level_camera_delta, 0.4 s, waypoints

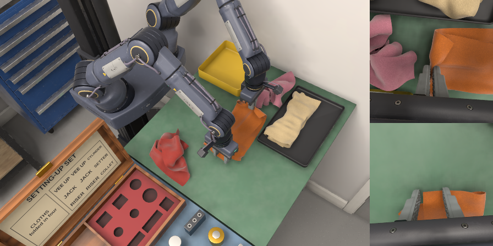R 20 1077 563, -1 100 0, -75 -1 67, 37. L 149 1038 755, 0 100 0, -62 0 -79, 4. Camera 1091, -9 83 55, 99 10 0

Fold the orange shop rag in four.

R500502500499500499496 L500500500500500500496
